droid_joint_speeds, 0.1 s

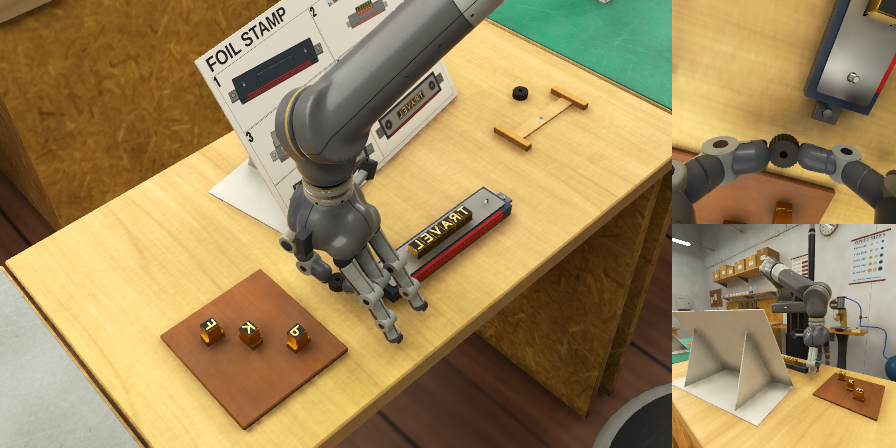R joints -26 78 51 68 138 -71 83, 481 538 31, 0 0 -100, -95 -31 -1, 20, tips 0 -23 157, 30 107 171, 0 20 159, -30 106 170. Torso joints 913. Camera -109 920 882, 58 -38 -72, -61 -79 -7

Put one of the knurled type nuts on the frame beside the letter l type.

[0.44, -0.23, 0.16, 0.81, -0.33, 0.14, -0.80, 0.96, 0.000, 0.000, 0.000, 0.000, -0.036, 0.012, 0.000, 0.000, 0.000, 0.000, -0.019, 0.012, 0.000]
